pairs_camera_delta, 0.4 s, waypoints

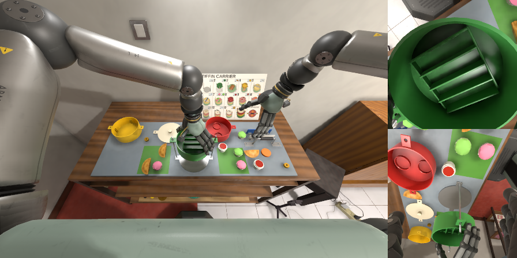R 240 -37 562, -38 60 71, 25 80 -54, 126, tips 0 -75 145, 23 74 147, 0 74 147, -23 74 147. L 2 52 596, 4 64 77, -82 -42 39, 126, tips 0 91 134, 23 -82 142, 0 -84 140, -23 -82 142. Base. Head 0 52. Camera 700, 0 -61 -79

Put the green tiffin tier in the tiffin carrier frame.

R: position x=+0 y=+0 z=+0 rotation rx=-0.1 ry=+0.0 rz=+0.0 index index_x=+0 index_y=+0 index_z=+0 middle middle_x=+0 middle_y=+0 middle_z=+0 ring ring_x=+0 ring_y=+0 ring_z=+0 | L: position x=+0 y=+38 z=+49 rotation rx=+0.1 ry=+0.0 rz=+0.0 thumb thumb_x=+0 thumb_y=-21 thumb_z=+10 index index_x=+0 index_y=+13 index_z=+6 middle middle_x=+0 middle_y=+16 middle_z=+7 ring ring_x=+0 ring_y=+11 ring_z=+5 | base forward=+0 left=+0 turn_left=+0.0 | head pan=+0.1 tilt=+0.0
